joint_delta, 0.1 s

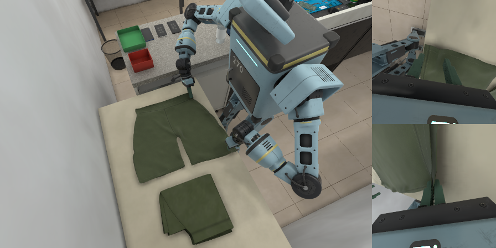R joints 48 67 -84 118 -99 38 -141, 272 -209 21, 0 57 -82, 0 -82 -57, 4. L joints 28 59 -62 142 44 -91 -16, 197 227 64, 0 -4 -100, 100 1 0, 44. Torso joints 515. Base. Camera 551 512 1041, -15 -46 -88, -93 36 -3

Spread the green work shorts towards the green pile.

R500500500500499500501502 L479492476502456496509500 B500500500
